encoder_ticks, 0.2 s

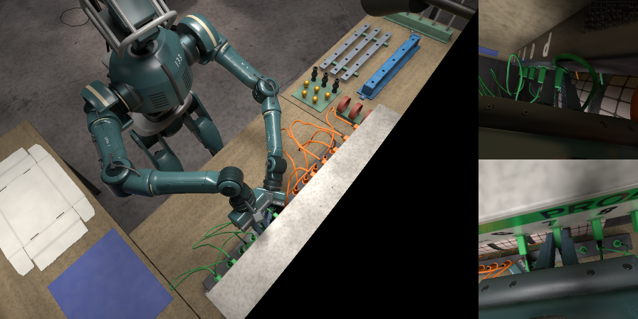R joints 99 23 -95 64 -103 70 -136, 684 -153 269, 50 -1 -86, 0 -100 1, 11. L joints 62 11 -81 56 -75 23 -45, 626 -85 71, 40 -77 -50, 88 47 0, 11. Torso joints 391. Base. Camera 870 -336 1134, -40 31 -86, 72 68 -9
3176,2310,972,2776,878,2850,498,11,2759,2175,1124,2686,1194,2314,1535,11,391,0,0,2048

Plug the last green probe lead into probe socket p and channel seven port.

3174,2309,972,2772,878,2847,494,0,2765,2175,1117,2689,1189,2315,1548,0,392,0,0,2048
